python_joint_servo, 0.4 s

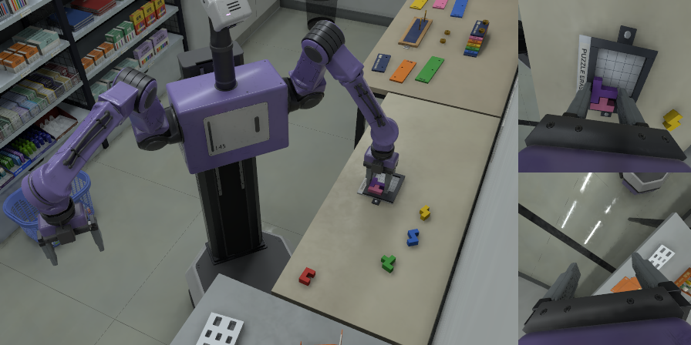R joints 152 1 -45 76 50 -100 -13, 472 -496 295, 0 0 -100, 0 100 0, 94. L joints 154 -6 -33 137 49 -34 -104, 318 391 28, 0 1 -100, 74 67 1, 48. Torso joints 703. Base. Camera 1346 -319 1233, -70 21 -69, 34 94 -6
right.servo_j([2.657, 0.010, -0.787, 1.332, 0.872, -1.751, -0.228])
right.gripper.move(0.094)
left.servo_j([2.680, -0.111, -0.569, 2.389, 0.863, -0.591, -1.812])
left.gripper.move(0.048)
torso.move(0.703)
base.move(0.000, 0.000, 0.000)

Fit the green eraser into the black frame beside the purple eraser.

right.servo_j([2.654, 0.011, -0.786, 1.328, 0.872, -1.752, -0.227])
left.servo_j([2.708, -0.204, -0.535, 2.319, 0.858, -0.737, -1.686])
